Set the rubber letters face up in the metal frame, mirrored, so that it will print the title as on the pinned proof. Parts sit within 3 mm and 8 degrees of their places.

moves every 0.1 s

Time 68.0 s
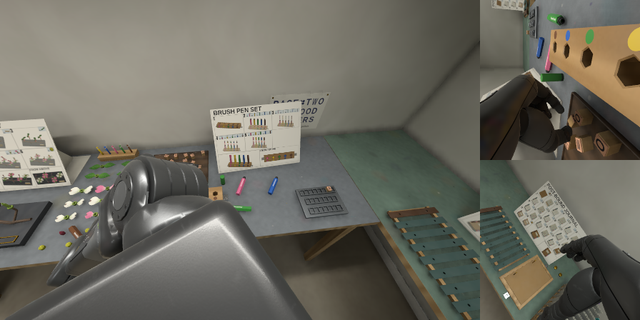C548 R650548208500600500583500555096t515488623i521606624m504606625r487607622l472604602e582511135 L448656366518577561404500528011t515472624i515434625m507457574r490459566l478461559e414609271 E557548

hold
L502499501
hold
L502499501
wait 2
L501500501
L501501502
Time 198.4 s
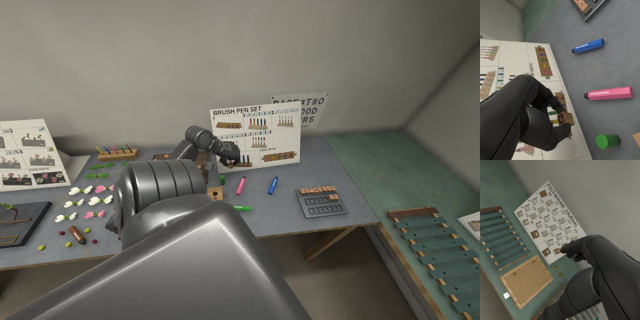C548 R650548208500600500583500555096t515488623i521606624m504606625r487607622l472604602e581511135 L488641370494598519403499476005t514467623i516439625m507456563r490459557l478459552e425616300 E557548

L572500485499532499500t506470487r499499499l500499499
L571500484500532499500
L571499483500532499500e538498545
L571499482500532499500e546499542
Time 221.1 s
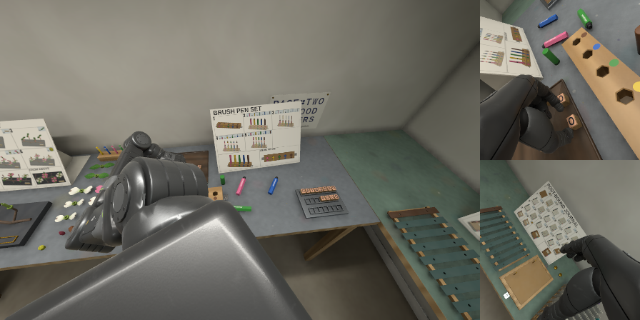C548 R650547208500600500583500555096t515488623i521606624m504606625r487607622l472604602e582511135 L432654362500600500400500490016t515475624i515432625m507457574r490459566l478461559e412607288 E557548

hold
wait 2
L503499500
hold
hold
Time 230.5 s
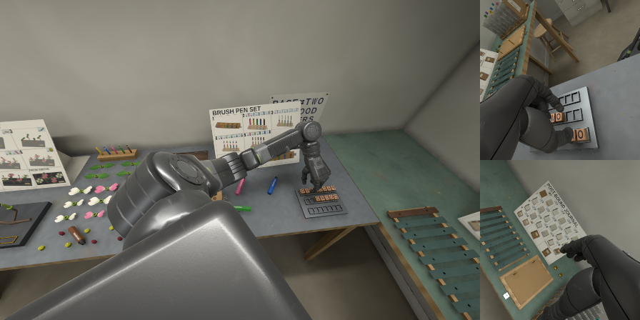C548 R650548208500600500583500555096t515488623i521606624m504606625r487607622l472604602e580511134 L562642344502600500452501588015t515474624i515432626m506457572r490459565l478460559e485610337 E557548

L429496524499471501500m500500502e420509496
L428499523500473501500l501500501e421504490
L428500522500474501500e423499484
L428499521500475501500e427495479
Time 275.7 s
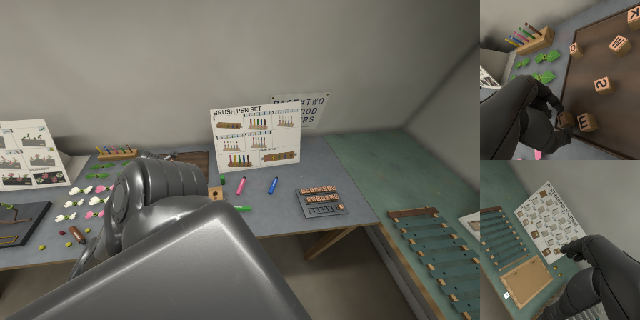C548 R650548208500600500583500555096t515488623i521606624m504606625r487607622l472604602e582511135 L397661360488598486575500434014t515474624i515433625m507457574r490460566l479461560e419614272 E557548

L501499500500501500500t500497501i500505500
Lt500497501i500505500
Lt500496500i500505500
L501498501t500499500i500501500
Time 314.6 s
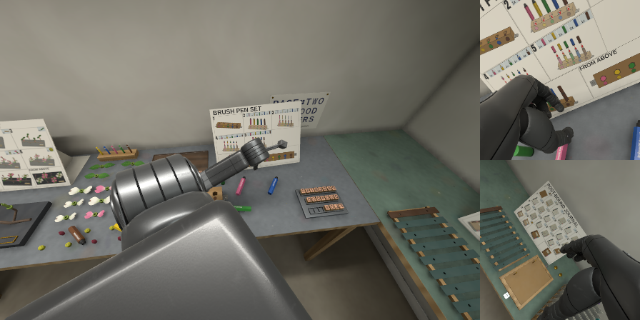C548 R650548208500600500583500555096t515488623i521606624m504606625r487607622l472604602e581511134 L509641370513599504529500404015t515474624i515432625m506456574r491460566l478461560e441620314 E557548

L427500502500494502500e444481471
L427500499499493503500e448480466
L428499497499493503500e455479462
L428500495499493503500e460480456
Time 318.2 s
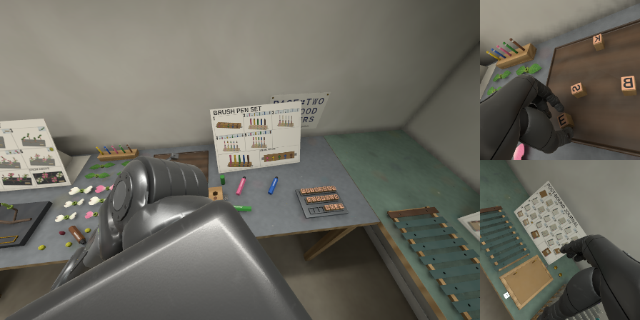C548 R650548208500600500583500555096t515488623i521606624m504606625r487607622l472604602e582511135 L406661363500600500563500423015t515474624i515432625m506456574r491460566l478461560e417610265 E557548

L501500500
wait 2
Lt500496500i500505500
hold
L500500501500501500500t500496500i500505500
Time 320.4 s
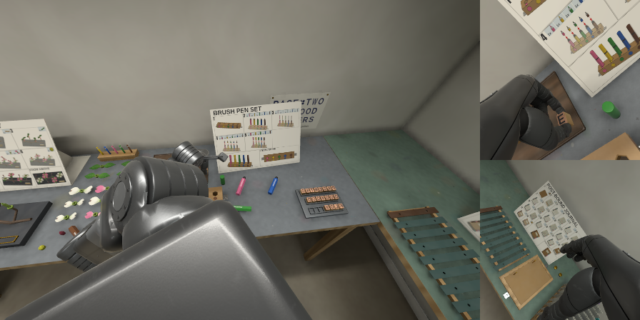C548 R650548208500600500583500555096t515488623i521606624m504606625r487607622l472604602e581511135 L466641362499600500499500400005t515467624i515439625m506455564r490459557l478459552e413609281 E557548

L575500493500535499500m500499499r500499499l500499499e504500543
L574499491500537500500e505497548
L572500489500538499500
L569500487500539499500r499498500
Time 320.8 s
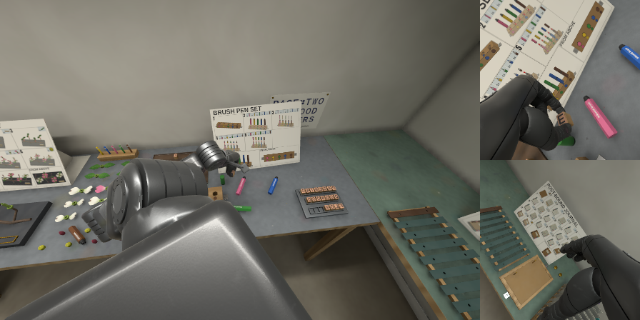C548 R650548208500600500583500555096t515488623i521606624m504606625r487607622l472604602e581511135 L494641358499600501453500412006t515467624i515439625m506455563r490458556l478458551e415608299 E557548

L566500485499540499500
L562499484499539499500
L560499484499539499500
L558500483500539499500
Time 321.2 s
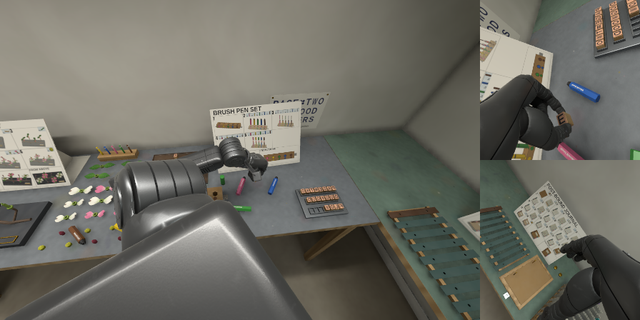C548 R650548208500600500583500555096t515488623i521606624m504606625r487607622l472604602e581511134 L515641353499600500419499442006t515467624i515439625m506455563r490457556l478458551e423604320 E557548

L555500483500539499500
L552499483500539499500e541495538
L551499482499539499500e547502531
L550499481499539499500e553508523
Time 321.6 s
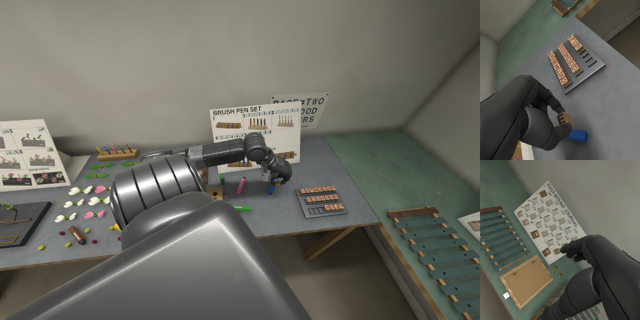C548 R650548208500600500583500555096t515488623i521606624m504606625r487607622l472604602e581511134 L536641346499600501400499490006t515467624i515439625m506455563r490457556l478458551e438602336 E557548

L548499481499538499500e556510517
L547498482499539499500e560510512
L545499482499539499500e563508508
L544500482499539499500e566506505
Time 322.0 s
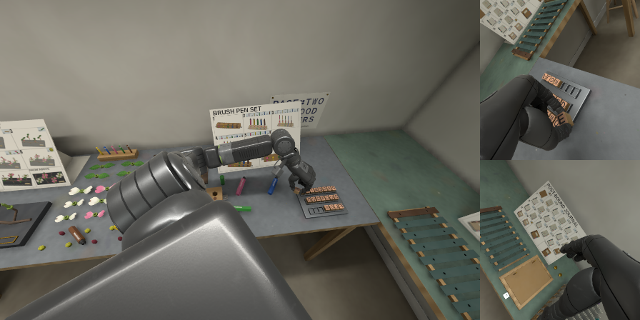C548 R650548208500600500583500555096t515488623i521606624m504606625r487607622l472604602e581511134 L554642338499600501409499541006t515467624i515439625m506455563r490457556l478458551e461606342 E557548

L543501482500539499500e568502501
L542504483500539499500
L539508484500539499500
L534515486500537499500
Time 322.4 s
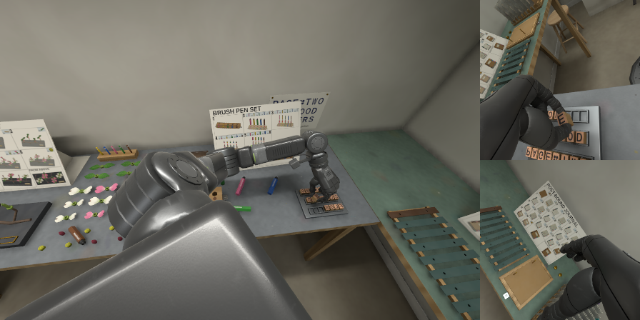C548 R650548208500600500583500555096t515488623i521606624m504606625r487607622l472604602e581511134 L570643332500600500441500581006t515467624i515439625m506455563r490457556l478458551e487605341 E557548

L528519488500535499500
L517519493500528500500
L508516497501521500500
L501510500501511499500
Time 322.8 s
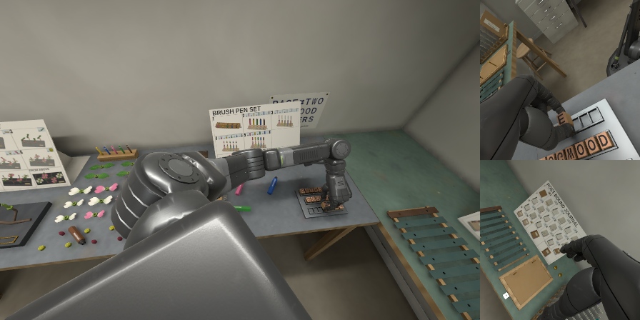C548 R650548208500600500583500555096t515488623i521606624m504606625r487607622l472604602e580511134 L580651328500600500484500599006t515467624i515439625m506455563r490457556l478458551e505602337 E557548

L499504500500505499500
hold
L499499500500500500500
hold
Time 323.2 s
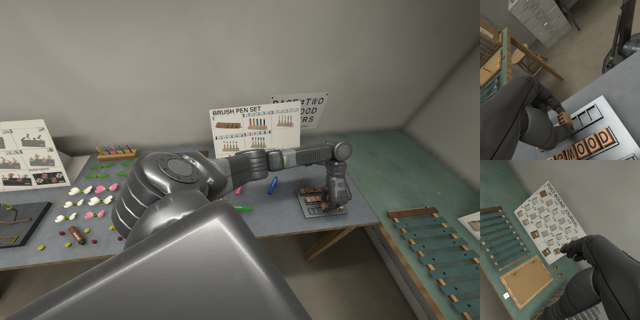C548 R650548208500600500583500555096t515488623i521606624m504606625r487607622l472604602e581511134 L580652327501600500488500599006t515467624i515439625m506455563r490457556l478458551e507601336 E557548

hold
hold
L497499500
hold
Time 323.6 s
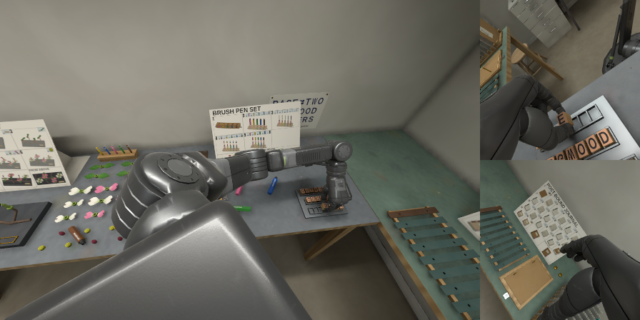C548 R650548208500600500583500555096t515488623i521606624m504606625r487607622l472604602e580511134 L580652327501600500488500599006t515467624i515439625m506455563r490457556l478458551e506601336 E557548

hold
hold
L499501501499500500500
L498504502499500501500
L498507502
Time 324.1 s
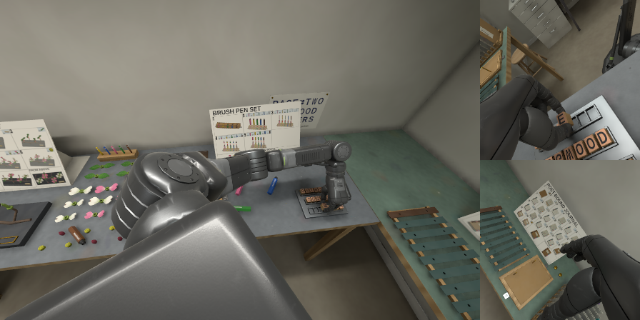C548 R650548208500600500583500555096t515488623i521606624m504606625r487607622l472604602e580511134 L580653327500600499488501599006t515467624i515439625m506455563r490457556l478458551e507602336 E557548

L498509501
L499507501
hold
hold
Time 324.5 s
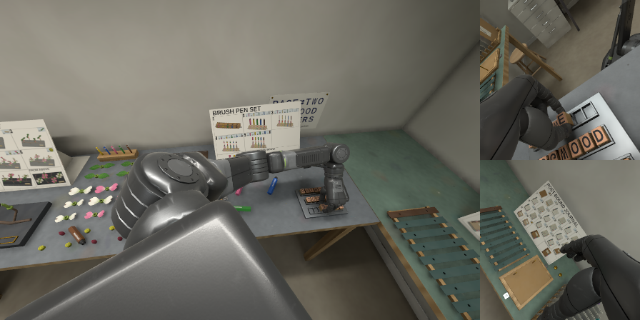C548 R650548208500600500583500555096t515488623i521606624m504606625r487607622l472604602e580511134 L580656328500600499488501599006t515467624i515439625m506455563r490457556l478458551e507602335 E557548

hold
hold
L498500500
L498502500
L498505500
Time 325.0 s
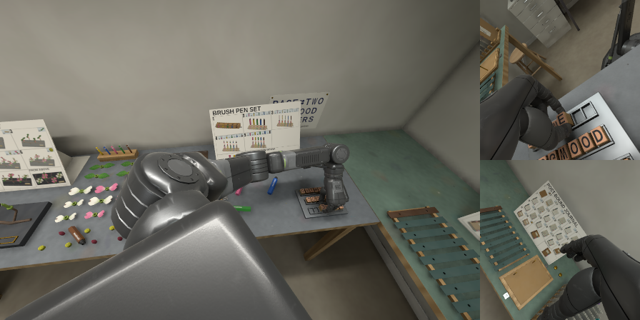C548 R650548208500600500583500555096t515488623i521606624m504606625r487607622l472604602e580511134 L580656328500600499488501599006t515467624i515439625m506455563r490457556l478458551e507602335 E557548

L499506500
L499506500
L499505500
hold
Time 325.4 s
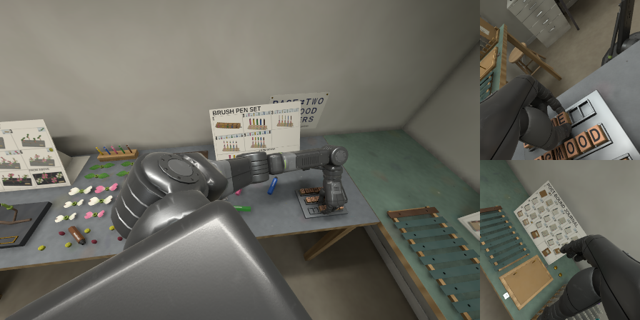C548 R650548208500600500583500555096t515488623i521606624m504606625r487607622l472604602e580512134 L580659328500600499488501599006t515467624i515439625m506455563r490457556l478458551e507603334 E557548

hold
Lt503471488i506530485
Lt501485495i502515494
Lt500501500i500500501
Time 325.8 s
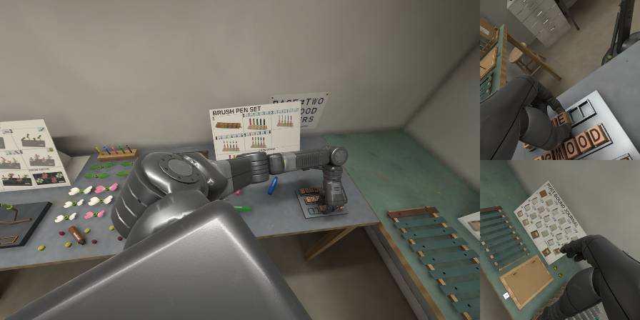C548 R650548208500600500583500555096t515488623i521606624m504606625r487607622l472604602e581511134 L580659328500600499488501599006t515468624i515439625m506455563r490457556l478458551e508603334 E557548

L499500501499499500500i500499500
Lt500501500i500499500
Lt500501499i500498499
L499499500t500503500i500497500
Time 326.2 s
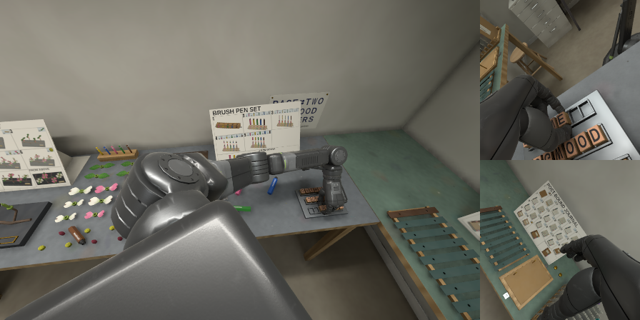C548 R650548208500600500583500555096t515488623i521606624m504606625r487607622l472604602e580511134 L580659328500600499487501599010t515471624i515436625m506455563r490457556l478458551e508603334 E557548

L499498500500499500500t500505500i499495500m500500503r500500503l500500502
L499496500t500504501i500496500m500502507r500502506l501502505
L498489501500497500500i500498500m500501504r500501503l501503504
L497481501500494500500m500501506r500502505l501502504
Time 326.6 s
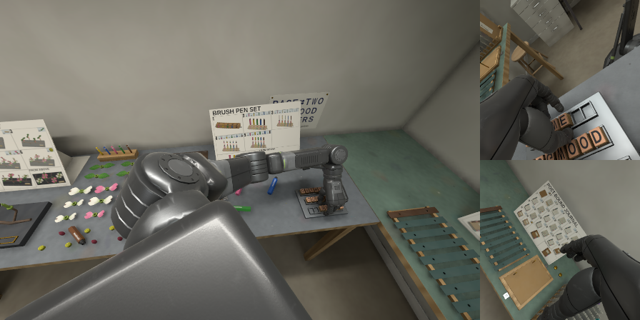C548 R650548208500600500583500555096t515488623i521606624m504606625r487607622l472604602e580511134 L580656328500600499484501599016t515475624i515432625m507456568r490458561l479461555e507603335 E557548

L494475502501484499500t500499500m500500505l500500503
L490472504501473499500m500500505r500502503
L482473506500465500500r500500502l500500502
L475476509499463500500r500500502
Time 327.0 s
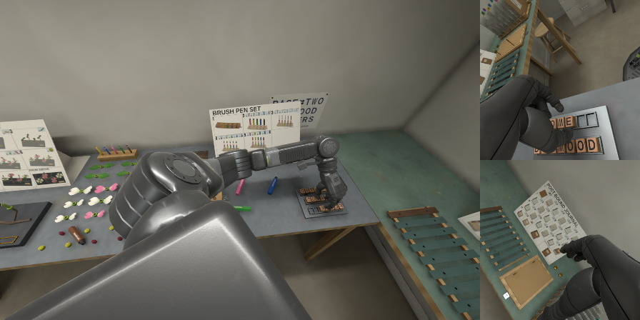C548 R650548208500600500583500555096t515488623i521606624m504606625r487607622l472604602e580511134 L575647329500600500450500587015t515474624i515432625m507456574r490460565l478461559e494605339 E557548

L469482510499462500500
L466486512500461500500
L463491512500461500500
L462494513500461500500
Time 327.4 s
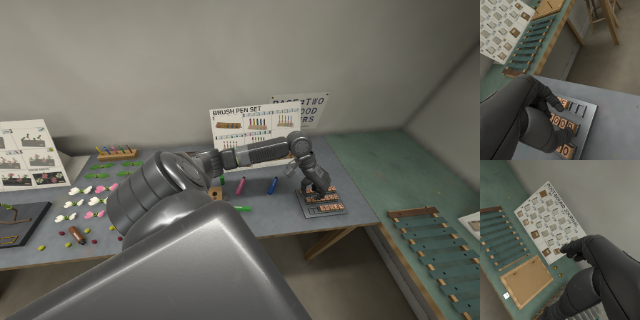C548 R650548208500600500583500555096t515488623i521606624m504606625r487607622l472604602e581512134 L563642334501600500414501550015t515474624i515432625m507456574r490460566l478461559e471607341 E557548

L461497514499462500500
L461499514499462500500
L459500515500462500500
L458500514500461500500
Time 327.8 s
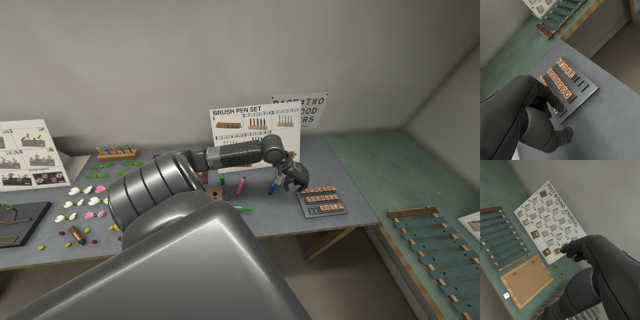C548 R650548208500600500583500555096t515488623i521606624m504606625r487607622l472604602e581512134 L547641339501600500400501502015t515474624i515432625m507456574r490460566l478461559e449605339 E557548

L457500515500461501500e455498480
L455500516500461501500e460502474
L454500517500462501500e464505470
L452500518500461501500e467506466
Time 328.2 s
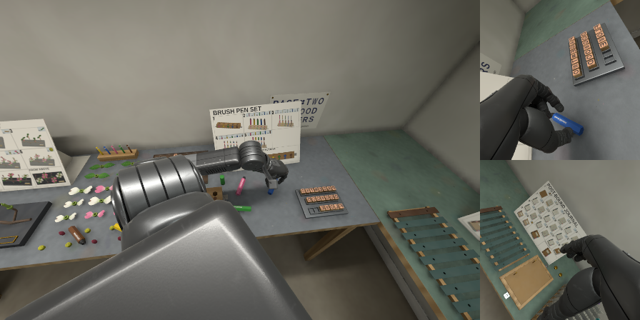C548 R650548208500600500583500555096t515488623i521606624m504606625r487607622l472604602e581511134 L530641345501600501412501452015t515474624i515432625m507456574r490460566l478461559e432605330 E557548

L449501519499461501500e471508462
L448501519500461501500
L444502520500461501500
L442501521500461501500
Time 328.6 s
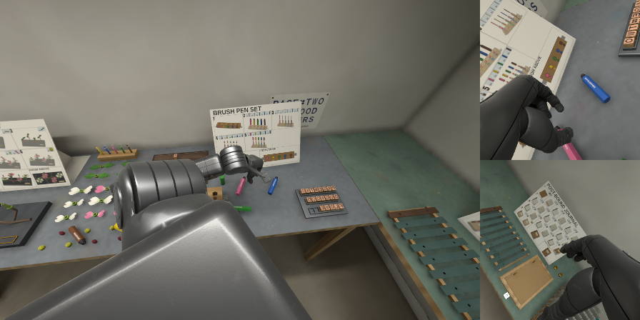C548 R650548208500600500583500555096t515488623i521606624m504606625r487607622l472604602e581512134 L513641352501600501442502419015t515474624i515432625m507456574r490460566l478461559e422608314 E557548

L437501523499461501500
L434502525499462501500
L431502526499463502500
L431503525499466502500e491500471
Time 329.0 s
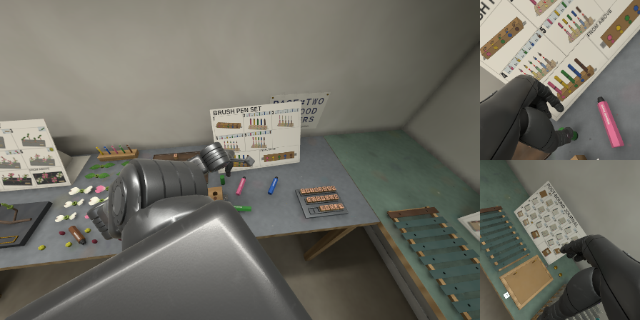C548 R650548208500600500583500555096t515488623i521606624m504606625r487607622l472604602e581512135 L487641361501600501488501401015t515474624i515432625m507456574r490460566l478461559e416609299 E557548

L431504525499469501500e492498475
L432507525499472501500e493498478
L436516523499476501500e497501480
L444525520499480501500e500503483
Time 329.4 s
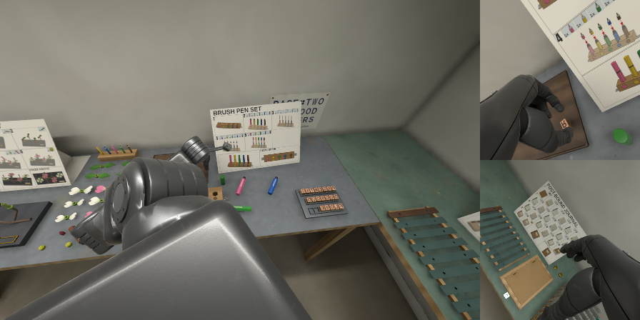C548 R650548208500600500583500555096t515488623i521606624m504606625r487607622l472604602e581511135 L458644371500600501529501404015t515474624i515432625m507456574r490460566l478461559e413608290 E557548

L462531513499485500500e504506487
L481529507499490500500
L495520502
hold
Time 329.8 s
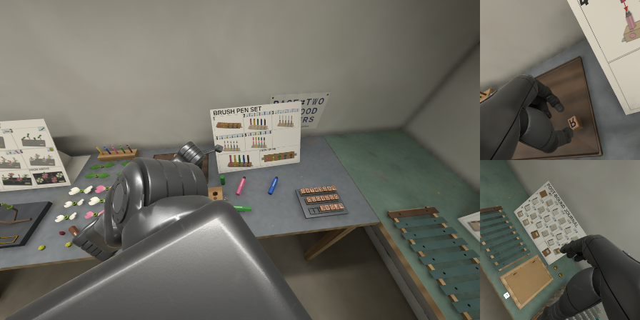C548 R650548208500600500583500555096t515488623i521606624m504606625r487607622l472604602e582511135 L451653374500600500540500408015t515474624i515432625m507456574r490460566l478461559e415611286 E557548

hold
hold
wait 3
L502501501
hold
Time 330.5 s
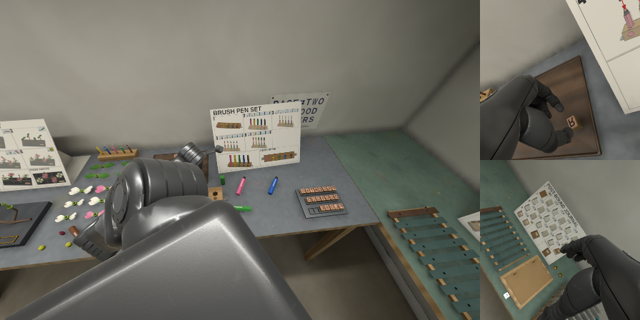C548 R650548208500600500583500555096t515488623i521606624m504606625r487607622l472604602e581511135 L451653374500600500540500408015t515474624i515432625m507456574r490460566l478461559e415611286 E557548

hold
hold
L500505501
L500511501
L500516500
